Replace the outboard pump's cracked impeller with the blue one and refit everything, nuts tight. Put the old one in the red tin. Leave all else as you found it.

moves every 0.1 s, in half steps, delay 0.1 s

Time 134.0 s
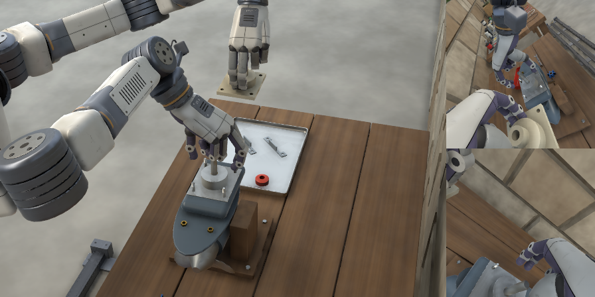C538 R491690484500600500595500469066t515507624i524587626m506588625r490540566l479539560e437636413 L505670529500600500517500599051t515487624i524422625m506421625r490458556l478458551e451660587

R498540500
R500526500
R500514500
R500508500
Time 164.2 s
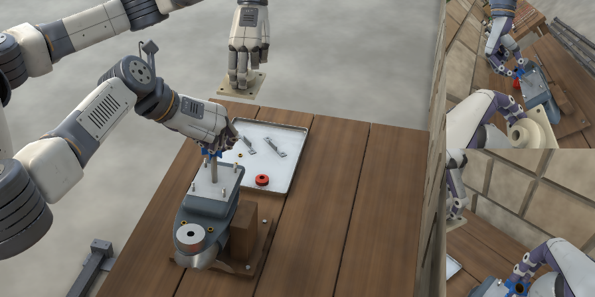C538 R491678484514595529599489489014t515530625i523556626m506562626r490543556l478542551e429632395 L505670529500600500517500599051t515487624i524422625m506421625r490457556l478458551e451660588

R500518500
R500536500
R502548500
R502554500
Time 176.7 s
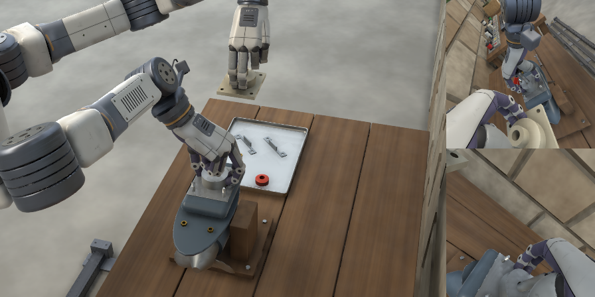C538 R491697484500600500595500470044t516516624i524575625m506576625r490543556l478542551e436633415 L505670529500600500517500599051t515487624i524422625m506421625r490457556l478458551e451660588

Rt500506500i500497500m500497500
Rt501500500i500500501m500499500
Rt500498500i500502500m500502500
Rt500496500i500504500m500504500
Rt500491500i500511499m500510500r500499502l500499501
Rt499492500r500497503l501497503
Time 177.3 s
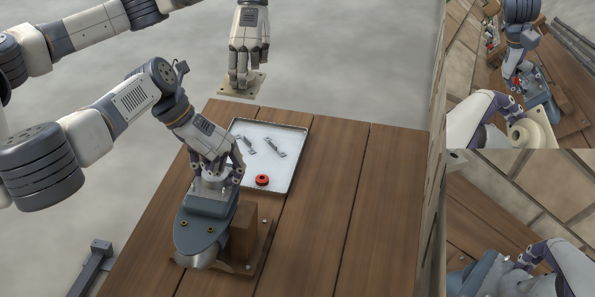C538 R491697484500600500595500470053t516512624i524580626m507581626r490543556l478542551e436633415 L505670529500600500517500599051t515487624i524422625m506421625r490457556l478458551e451660588

Rt500495500r500499505l500499504
Rr500499503l500499503
Rr500501505l501499506
Rt500501500r500499505
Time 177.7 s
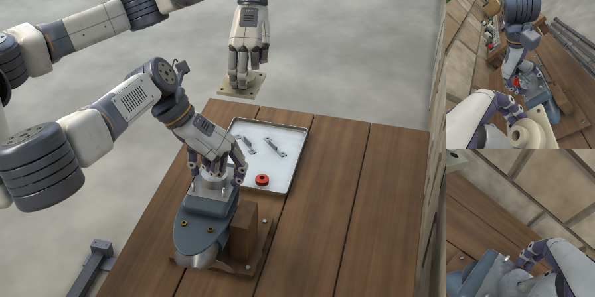C538 R491697484500600500595500470065t515507624i524587625m507586625r490541561l478540556e436633415 L505670529500600500517500599051t515487624i524422625m506421625r490457556l478458551e451660588

Rr500499505
hold
R500494500
R500484500
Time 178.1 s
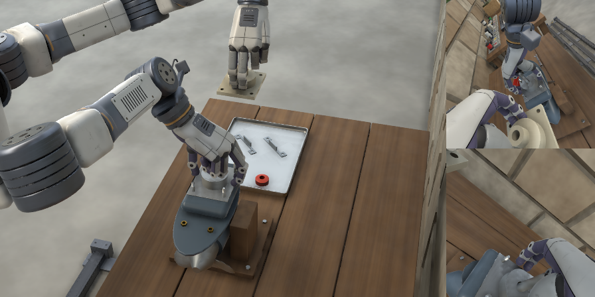C538 R491696484500600500595500470064t515507624i524587625m507586625r490540566l479539559e435633415 L505670529500600500517500599051t515487624i524422625m506421625r490457556l478458551e451660588

R500464500
R500442500
R500426500 L495498488
R498422500 L488498467
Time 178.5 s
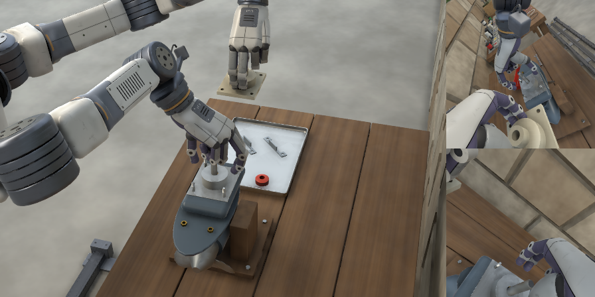C538 R491685484500600500595500470064t515507624i524587625m507586625r490540566l479539559e433628415 L505670528500600500517500599051t515487624i524422625m506421625r490457556l478458551e451660587

R487434483 L480498441
R469456456e471468458 L474498420e514494477
R455476433 L469496404e518490471
R448488421 L467494400
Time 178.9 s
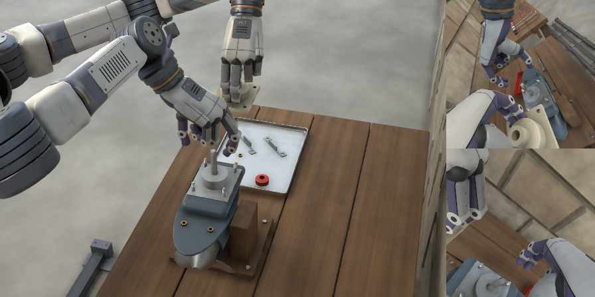C538 R485674476500600500595500470064t515507624i524587625m507586625r490540566l479539559e427621406 L500670512500600500517500599051t515487624i524422625m506421625r490457556l478458551e454659583

R444498420 L467498398500500500500
R446510422 L467502400
R448514421 L470506410
R446514422 L474512424e514496465
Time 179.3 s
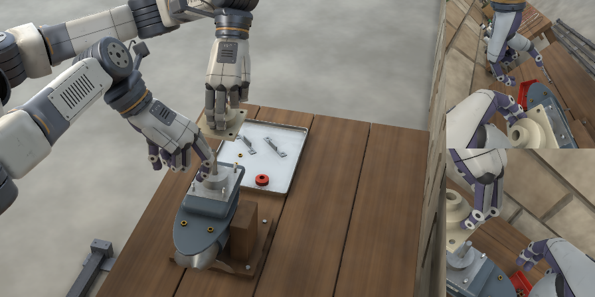C538 R474675458500600500595500470064t515507624i524587625m507586625r490540566l479539559e418621387 L493670490500600500517500599051t515487624i524422625m506421625r490457556l478458551e460659572

R446514424 L482522449
R449514427 L490536479
R457510437 L500540496
R469510452e457508457 L502532504
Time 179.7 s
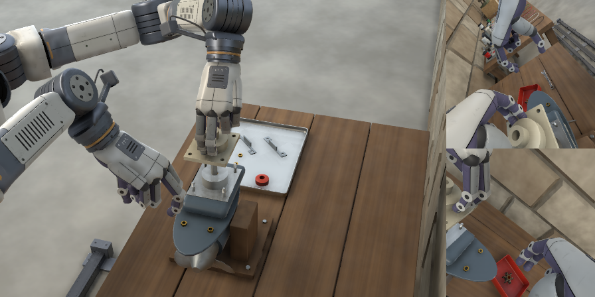C538 R463678442500600501595500470064t515507624i524587625m507586625r490540566l479539559e407626372 L491677483500600500517500599051t515487624i524422625m506421625r490457556l478458551e461661570

R480506469e472504476 L500518502
R491502487
R498500498
hold
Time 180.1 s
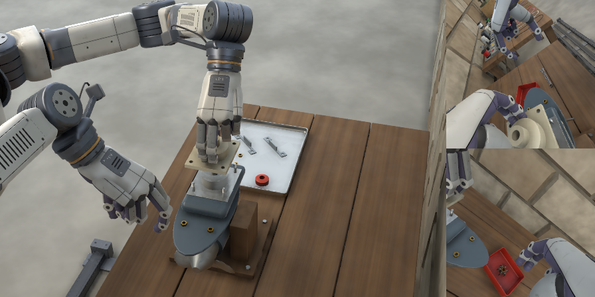C538 R460679438500600500595500470064t515507624i524587625m507586625r490540566l479539559e403626368 L490679483500600500517500599051t515487624i524422625m506421625r490457556l478458551e460663571

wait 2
L500500500
hold
L500504500
L500508500
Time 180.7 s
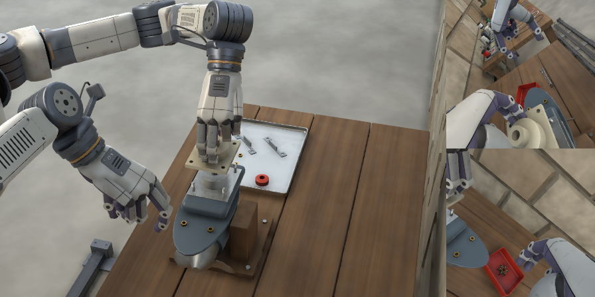C538 R460679438500600500595500470064t515507624i524587625m507586625r490540566l479539559e403626368 L491679483500600500517500599051t515487624i524422625m506421625r490457556l478458551e460663571

L500512500
L500512500
L500512500
L500510500
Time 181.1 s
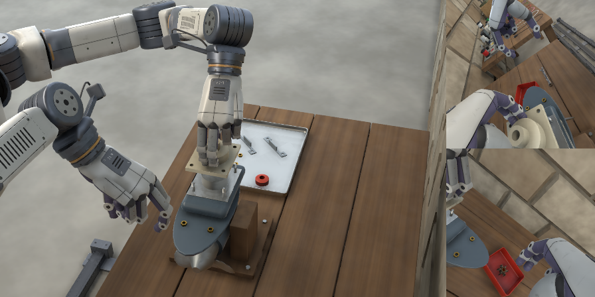C538 R460679438500600500595500470064t515507624i524587625m507586625r490540566l479539559e403626368 L491682483500600500517500599051t515487624i524422625m506421625r490457556l478458551e460664572

hold
hold
hold
L500514498
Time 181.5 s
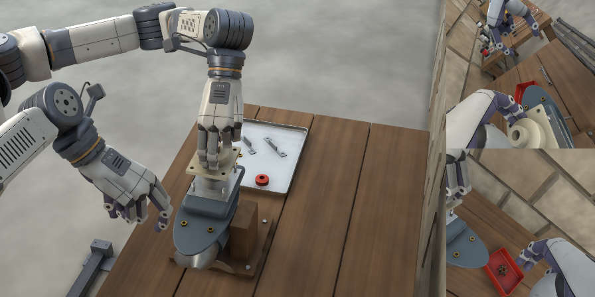C538 R460679438500600500595500470064t515507624i524587625m507586625r490540566l479539559e403626368 L491683483500600500517500599051t515487624i524422625m506421625r490457556l478458551e460665572

L498528498
L498530500
L500522500
L500516500
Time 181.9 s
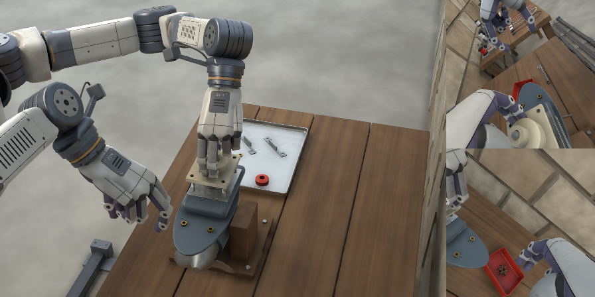C538 R460679438500600500595500470064t515507624i524587625m507586625r490540566l479539559e403626368 L490688483500600500517500599051t515487624i524422625m506421625r490457556l478458551e460667572

L500516500
L500516500
L500516500
L500516500
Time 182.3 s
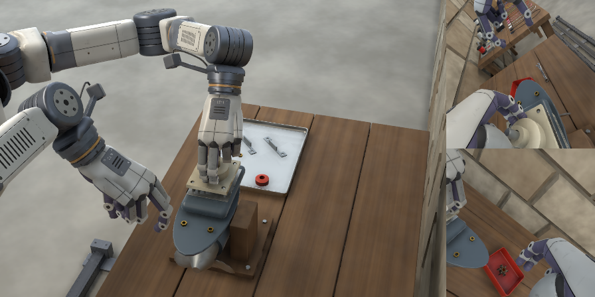C538 R460679438500600500595500470064t515507624i524587625m507586625r490540566l479539559e403626368 L490692483500600500517500599051t515487624i524422625m506421625r490457556l478458551e460669573

L500516500
L500512500
L500506500
L500502500500500498500
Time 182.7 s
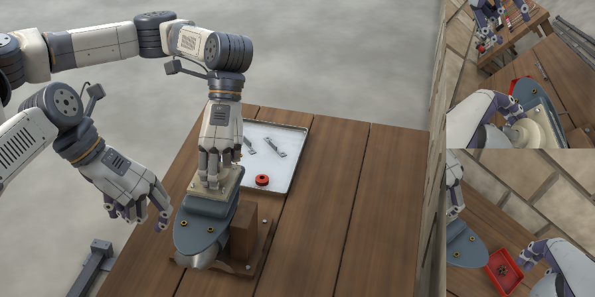C538 R460679438500600500595500470064t515507624i524587625m507586625r490540566l479539559e403626368 L490695483500600500517500599051t515487624i524422625m506421625r490457556l478458551e459671573

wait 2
L500500500t500490499i499504500m500504499
Lt500497500i500501500m500501500
Lt500501500i500499500m500499500
Lt500503500i500497500m500497500
Lt500505500i500495500m500495500
Lt500507500i500492500m500492500r500501502l500502504
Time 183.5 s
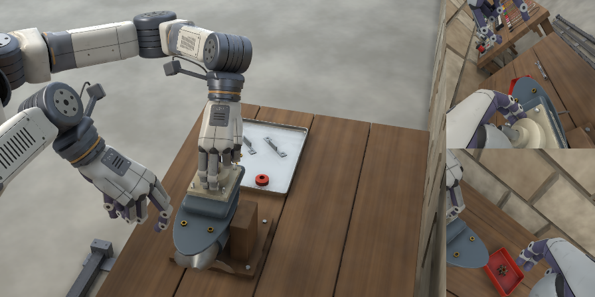C538 R460679438500600500595500470064t515507624i524587625m507586625r490540566l479539559e403626368 L490695483501600500517500599057t515490624i524419626m506418625r490457556l478458551e459671574

Lt500504500m500494500r500502506l500501503
Li500497500m500497500r500501504l501502506
Lr500501503l500501503
Lr500502503l500500503
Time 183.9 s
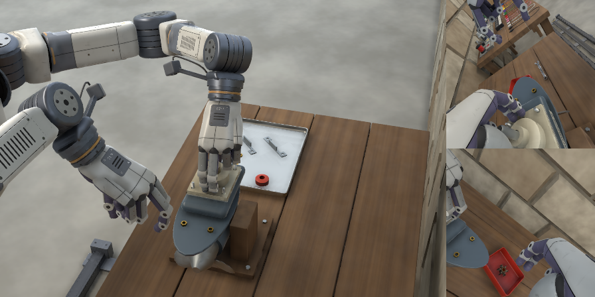C538 R460679438500600500595500470064t515507624i524587625m507586625r490540566l479539559e403626368 L490695483501600500517500599067t515494624i524413626m506412625r490459561l479460556e459671574

L500498500r500502504l500500502
L500488500
L500474500l500500502
L500452500r500499501l500500501e504470496
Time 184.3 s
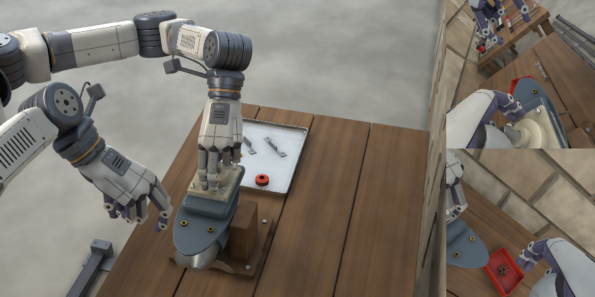C538 R460679438500600500595500470064t515507624i524587625m507586625r490540566l479539559e403626368 L490692483501600500517500599067t515494624i524413626m506412625r490461565l478460558e460670573

L500434500r500499501
L500422500l501501501
L500428506
L513452535
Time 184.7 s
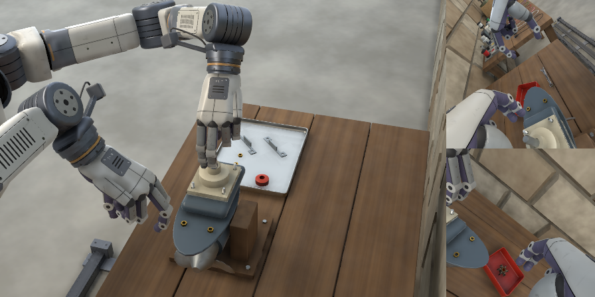C538 R460679438500600500595500470064t515507624i524587625m507586625r490540566l479539559e403626368 L491677483501600500517500599067t515494624i524413626m506412625r490460566l479461560e461662571

L523478565
L523490571
L518494555e488496527
L510496529e493494515
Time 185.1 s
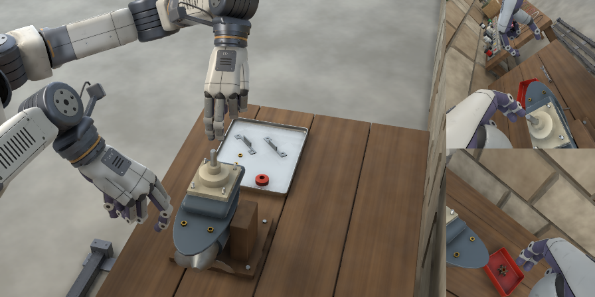C538 R460679438500600500595500470064t515507624i524587625m507586625r490540566l479539559e403626368 L495673497501600499517500599067t515494624i524413626m506412625r490460566l479461560e458661577

Le496496506
hold
hold
hold
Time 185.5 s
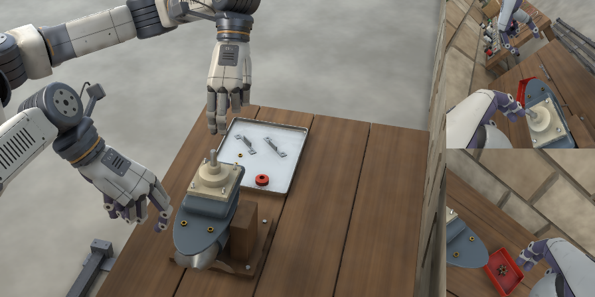C538 R460679438500600500595500470064t515507624i524587625m507586625r490540566l479539559e403626368 L495673497501600500517500599067t515494624i524413626m506412625r490460566l479461560e457660578

Lt500502500i499497500m500506499
Lt500507500i496491500m499522490
Lt500513500i494485499m499537472
Lt500516499i493486499m500536459
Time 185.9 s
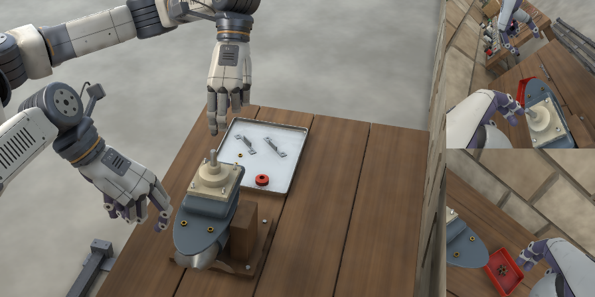C538 R460679438500600500595500470064t515507624i524587625m507586625r490540566l479539559e403626368 L495673497501600500517500599066t515501625i520404626m505435614r490460566l479461560e457660578

Li495491498m501521461
hold
hold
Lm500500497
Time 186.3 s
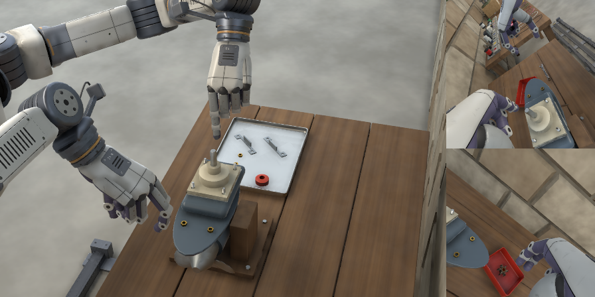C538 R460679438500600500595500470064t515507624i524587625m507586625r490540566l479539559e403626368 L495673497501600500517500599070t515512623i516398625m506456576r490460566l479461560e457660578

hold
Rt499499500i499501500m500499500 Lm500500499
Rt499495500i497506501m499488496
Rt500489501i495513501m498466479
Rt500484499i494515499m499461461
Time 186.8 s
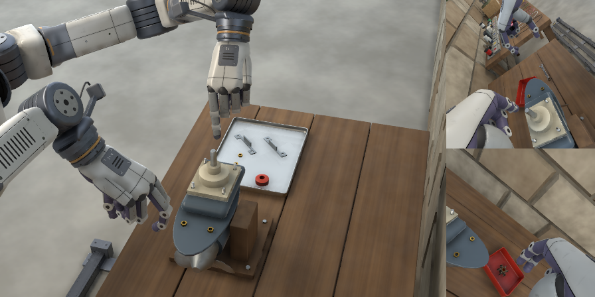C538 R460679438500600500595500470065t515502625i521594626m505571620r490540566l479539559e403626368 L495673497501600500517500599070t515512623i516398625m506456574r490460566l479461560e457660578

Rt501486498i494512497m501472459
Rt500491498i496506498
Rm501497489
Rm500499494
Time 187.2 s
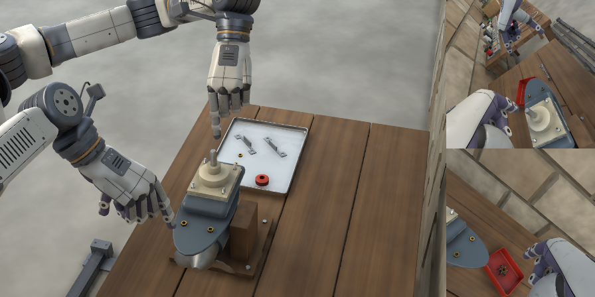C538 R460679438500600500595500470072t515488623i516606624m506543579r490540566l479539559e403626368 L495673497501600500517500599070t515512623i516398625m506456574r490460566l479461560e457660578

Rm500500495
Rt500502501i499498501 Lt500496501i499502500
Rt500512502i499489502 L505510510500498498500t500484501i499512501
Ri500488501 L510524525502494496500t500484499
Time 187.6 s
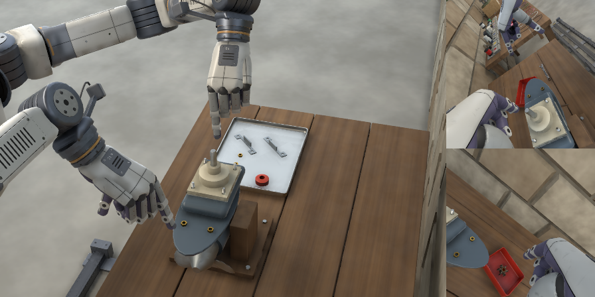C538 R460679438500600500595500470067t515490624i515601625m506543574r490540566l479539559e403626368 L496674498501600500516500599062t515507624i515402626m506456574r490460566l479461560e457661578

Rt500513501i500489500 L517540543501488492500t500487496i500507499
L524552556501484490500t500491490i500507491
Ri500492489 L527560568501482486500t501489485i501509486
Rt500501497i501488482 L529566574501482484500t501490486i501511483
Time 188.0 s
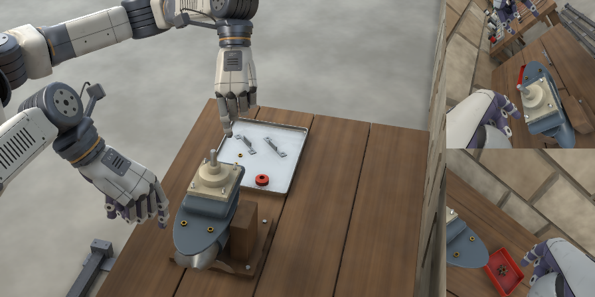C538 R460679438500600500595500470047t515504625i515587624m506543574r490540566l479539559e403626368 L500684510509600502505498600038t516489615i515417619m506456574r490460566l479461560e451666589

Rt500505493i501490484 L531568574503482484500t500495492i501509489
Rt500510485i501491491 L531568574503482486500t500497497i500503495e452518554
Rt500511484i501490498 L531568574503482486500t500497499i500499500e450512552
Rt501510488i502488500 L531570576503480484500t500494499i500501499m500500499l500500499
